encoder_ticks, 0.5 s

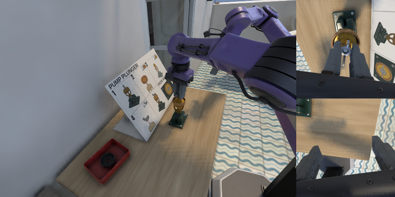R joints 147 66 65 134 78 104 24, 385 -204 208, 29 4 -96, 14 -99 0, 94. L joints 129 5 59 77 107 94 91, 510 -14 161, 0 0 -100, 89 -45 0, 20. Torso joints 692. Base. Camera 433 511 547, 32 -73 -60, -94 -32 -10
3718,2802,2782,3571,2931,3227,2319,94,3511,2109,2718,2922,3260,3114,3081,20,692,0,0,2048

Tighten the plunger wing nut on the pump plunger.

3718,2801,2782,3571,2931,3226,2319,94,3494,2117,2741,2922,3227,3129,2711,0,692,0,0,2048
